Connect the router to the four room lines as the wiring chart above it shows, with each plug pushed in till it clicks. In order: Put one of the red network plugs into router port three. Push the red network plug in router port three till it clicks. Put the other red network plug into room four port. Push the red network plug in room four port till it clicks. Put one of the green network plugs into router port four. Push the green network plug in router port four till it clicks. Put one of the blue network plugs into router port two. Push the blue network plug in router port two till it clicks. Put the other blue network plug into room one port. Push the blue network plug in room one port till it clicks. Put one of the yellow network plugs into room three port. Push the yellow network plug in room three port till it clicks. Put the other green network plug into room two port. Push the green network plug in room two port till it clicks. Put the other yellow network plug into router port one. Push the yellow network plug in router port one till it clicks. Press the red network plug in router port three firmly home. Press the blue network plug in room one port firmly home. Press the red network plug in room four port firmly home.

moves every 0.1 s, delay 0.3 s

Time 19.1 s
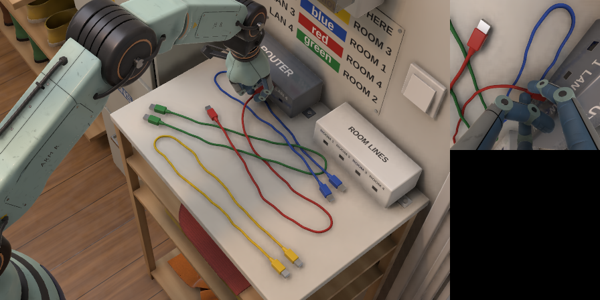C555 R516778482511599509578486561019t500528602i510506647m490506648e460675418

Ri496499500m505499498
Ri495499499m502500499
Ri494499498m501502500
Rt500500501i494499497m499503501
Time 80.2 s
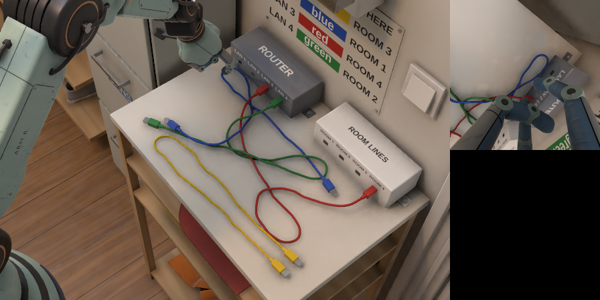C555 R495764490531592524573461557033t500528603i519512647m480511647e444656414

hold
hold
R514509500
R528518500
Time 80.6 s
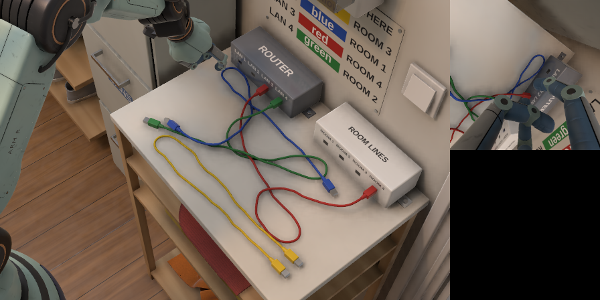C555 R492761489533591526572458556033t500528603i519512647m480511647e440652412

R536522500
R536522499
R530519499
R522514500
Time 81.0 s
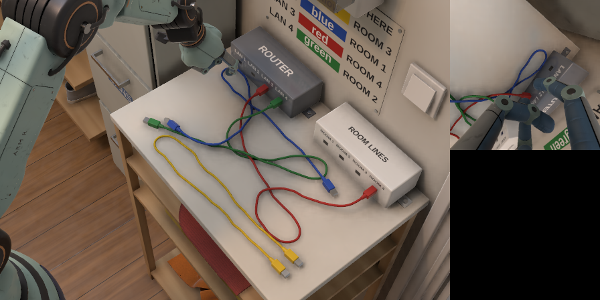C555 R502768489533591526572458556033t500528603i519512647m480511647e446658414

R512507500
R504502500
hold
hold
